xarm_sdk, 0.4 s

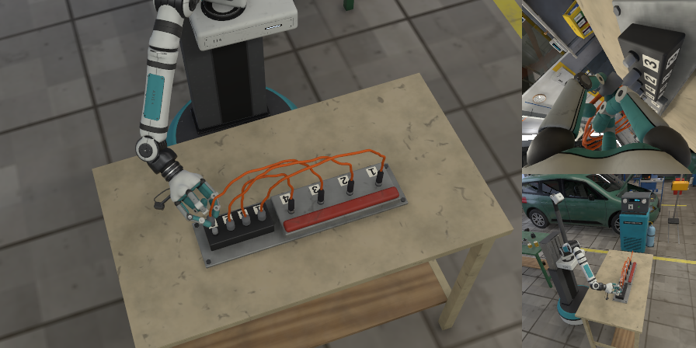R 743 -217 919, 77 44 -46, -48 88 3, 13, tips 0 -19 150, -20 7 93, 6 11 142, -6 9 143, -26 -9 108. Base. Camera 1724 -279 2618, -53 11 -84, 27 96 -4
arm.set_servo_cartesian([743.2, -217.1, 919.2, 176.2, 62.5, -154.6])
arm.set_gripper_position(68)
arm.move_thumb(0.0, -19.5, 149.9)
arm.move_index(-19.6, 6.5, 93.5)
arm.move_middle(6.1, 10.9, 142.5)
arm.move_ring(-5.8, 9.5, 142.6)
arm.move_little(-25.8, -8.5, 108.1)
base.move(0.0, 0.0, 0.0)

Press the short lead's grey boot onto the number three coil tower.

arm.set_servo_cartesian([749.9, -211.2, 914.4, 174.3, 63.5, -154.2])
arm.set_gripper_position(0)
arm.move_thumb(0.0, 7.9, 133.2)
arm.move_index(-19.6, 6.6, 93.2)
arm.move_middle(-3.2, -2.4, 132.4)
arm.move_ring(2.9, -3.2, 133.0)
arm.move_little(-25.9, -8.5, 108.1)
